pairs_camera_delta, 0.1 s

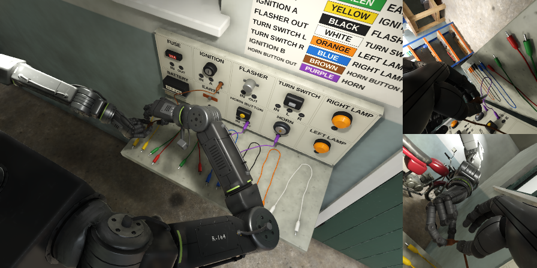R -145 -45 807, -39 21 89, -81 -54 -23, 21, tips 12 22 105, 20 57 105, 5 56 105, -9 34 56, -18 33 50. L -175 -26 859, 82 -15 56, -33 -92 24, 7, tips 13 -28 105, 20 -46 106, 6 -48 105, -9 -36 47, -18 -35 43. Base. Camera 868, -1 -54 -84

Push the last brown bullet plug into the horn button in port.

R: position x=-3 y=+3 z=+8 rotation rx=+1.0 ry=-0.2 rz=+1.3 index index_x=+0 index_y=+0 index_z=+0 ring ring_x=+0 ring_y=+0 ring_z=+0 little little_x=+0 little_y=+0 little_z=-1 | L: position x=+0 y=+0 z=+0 grip=-7 thumb thumb_x=+2 thumb_y=-15 thumb_z=-5 index index_x=-2 index_y=+10 index_z=-4 middle middle_x=+0 middle_y=+5 middle_z=-2 ring ring_x=+0 ring_y=+0 ring_z=+0 little little_x=+0 little_y=+0 little_z=+0
